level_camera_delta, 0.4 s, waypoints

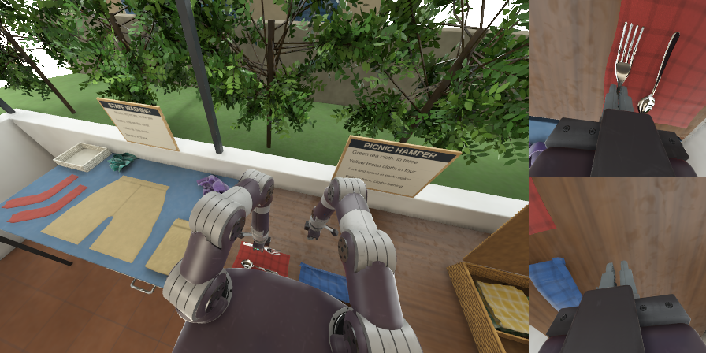R 239 894 383, 0 100 1, 28 -1 96, 13. L -20 895 327, 0 100 1, -26 1 -97, 6. Base. Head 15 48. Camera 958, 0 75 67, 100 0 0

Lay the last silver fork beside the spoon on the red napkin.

R500500500 L490504424499499500498 B500500500
